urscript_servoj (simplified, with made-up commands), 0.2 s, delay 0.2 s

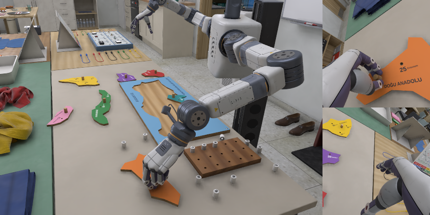R joints 99 77 -72 115 -100 84 -143, 500 -361 230, 0 0 -100, 100 0 0, 96, tips 15 -12 123, 21 106 124, 4 106 125, -13 107 122, -28 104 102. L joints 63 101 -81 82 86 -38 19, 408 726 20, 0 0 -100, -85 -53 0, 9, tips 15 -35 125, 24 -58 125, 6 -60 125, -10 -40 66, -22 -39 60. Torso joints 561. Base. Camera 410 1294 549, -2 -89 -46, -100 2 1
right: servoj([1.7219, 1.3515, -1.2608, 2.0101, -1.7396, 1.4583, -2.4900])
right: rq_move(0)
right: set_thumb([0.015, -0.012, 0.123])
right: set_index([0.021, 0.106, 0.124])
right: set_middle([0.004, 0.106, 0.125])
right: set_ring([-0.013, 0.107, 0.122])
right: set_little([-0.028, 0.104, 0.102])
left: servoj([1.1065, 1.7707, -1.4124, 1.4387, 1.4988, -0.6668, 0.3371])
left: rq_move(231)
left: set_thumb([0.015, -0.035, 0.125])
left: set_index([0.024, -0.058, 0.125])
left: set_middle([0.006, -0.060, 0.125])
left: set_ring([-0.010, -0.040, 0.066])
left: set_little([-0.022, -0.039, 0.060])
set_torso([0.561])
set_base([0.000, 0.000, 0.0000])

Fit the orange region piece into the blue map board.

left: servoj([1.1073, 1.7725, -1.4088, 1.4407, 1.4976, -0.6712, 0.3374])
left: rq_move(255)
left: set_thumb([0.015, -0.046, 0.121])
left: set_index([0.023, -0.055, 0.124])
left: set_middle([0.006, -0.056, 0.123])
left: set_ring([-0.010, -0.040, 0.061])
left: set_little([-0.020, -0.040, 0.055])
set_base([0.000, 0.000, -0.0001])
